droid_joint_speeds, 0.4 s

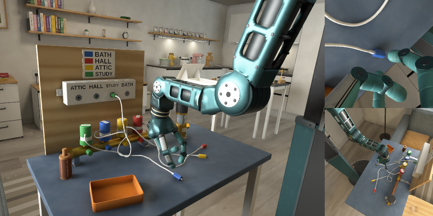R joints 66 10 81 3 -80 165, 192 -288 50, -30 37 -88, -55 69 48, 37, tips 0 30 107, 22 13 153, -22 13 152. Torso joints 813. Base. Camera 388 324 395, -23 -94 -25, -97 22 6

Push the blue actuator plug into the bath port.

[0.02, -0.08, -0.17, -0.03, 0.33, 0.14, 0.75, 0.000, 0.000, 0.000, 0.000, 0.000, 0.000, 0.000, 0.000, 0.000, 0.000, 0.000, 0.000, 0.000]
